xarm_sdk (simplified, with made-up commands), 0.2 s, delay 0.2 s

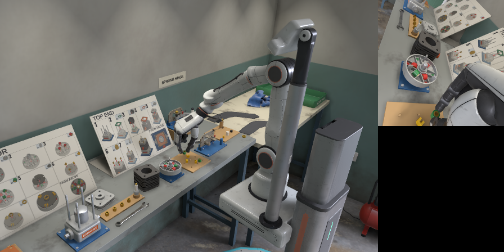R 488 112 78, 6 -1 -100, 39 92 2, 3, tips 21 49 176, 22 84 179, 9 62 97, -14 58 86, -30 57 78. Base. Camera -522 1084 875, 64 -63 -43, -68 -73 5
arm.set_servo_cartesian([487.6, 112.4, 77.7, 179.0, 3.5, 157.1])
arm.set_gripper_position(16)
arm.move_thumb(21.5, 49.1, 176.4)
arm.move_index(22.4, 83.8, 178.6)
arm.move_middle(8.9, 62.3, 96.9)
arm.move_ring(-14.0, 58.2, 85.9)
arm.move_little(-30.4, 57.2, 77.9)
base.move(0.0, 0.0, 0.0)

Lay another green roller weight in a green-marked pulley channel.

arm.set_servo_cartesian([461.2, 178.9, 100.1, 180.1, 16.6, 180.8])
arm.set_gripper_position(2)
arm.move_thumb(22.4, 57.9, 174.8)
arm.move_index(23.6, 76.5, 176.5)
arm.move_middle(9.0, 63.4, 91.3)
arm.move_ring(-14.0, 59.4, 82.7)
arm.move_little(-30.5, 58.3, 74.6)
base.move(0.2, 0.0, 0.0)
